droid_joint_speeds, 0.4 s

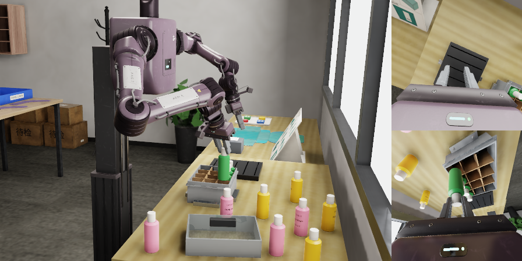R joints 20 48 -40 126 -71 -31 65, 366 -71 209, 19 46 -87, -93 37 -1, 23. L joints 96 93 -121 130 -57 -31 -42, 368 364 208, 32 10 -94, 33 -95 1, 35. Torso joints 930. Base. Camera 621 -1544 624, -23 95 -23, 97 24 2

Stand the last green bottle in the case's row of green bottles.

[-0.03, 0.01, 0.00, -0.02, 0.05, 0.00, -0.06, 0.84, 0.00, 0.00, 0.00, 0.00, 0.00, 0.00, 0.00, 0.68, 0.000, 0.000, 0.000, 0.000]
